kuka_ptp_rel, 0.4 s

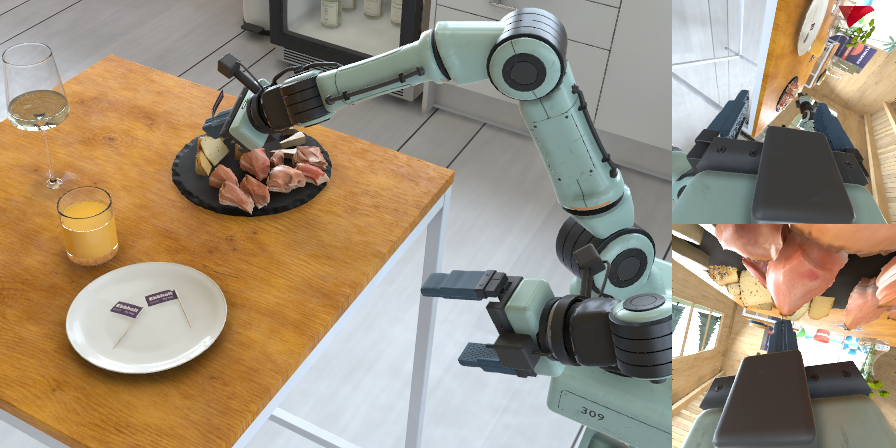R joints 36 -1 -36 97 -67 21 -127, 46 -766 63, -11 -82 -56, 91 14 -39, 0. L joints -32 28 13 87 39 44 18, 306 -250 137, -10 -89 -45, 12 -46 88, 94. Torso joints 291. Camera 1014 -2 864, -68 -38 -63, -51 86 2

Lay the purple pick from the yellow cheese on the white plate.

R: PTP_REL {A1 -4.00, A2 -1.36, A3 2.99, A4 -8.38, A5 21.04, A6 16.75, A7 -3.72}
R: GRIP(0.1)
L: PTP_REL {A1 0.00, A2 0.04, A3 -0.01, A4 -0.05, A5 -0.01, A6 0.02, A7 0.01}
